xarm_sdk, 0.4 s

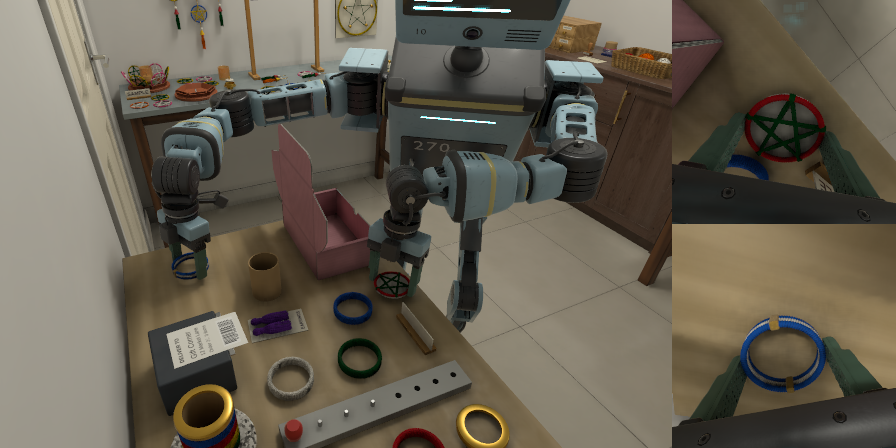R 572 -526 24, 7 -4 -100, 44 90 0, 76. L 531 -95 26, 8 -4 -100, 34 94 -1, 76. Base. Camera 1217 -52 626, -81 -19 -56, -23 97 0
right.set_servo_cartesian([572.4, -526.1, 24.0, -179.8, 4.7, 154.0])
right.set_gripper_position(589)
left.set_servo_cartesian([530.9, -94.7, 26.3, -179.3, 5.1, 160.4])
left.set_gripper_position(585)
base.move(0.0, 0.0, 0.0)

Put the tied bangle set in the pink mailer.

right.set_servo_cartesian([547.4, -527.0, 99.7, -179.9, 4.7, 153.9])
right.set_gripper_position(543)
left.set_servo_cartesian([498.5, -77.9, 103.9, -179.8, 5.0, 162.4])
left.set_gripper_position(549)
base.move(0.0, 0.2, 0.0)
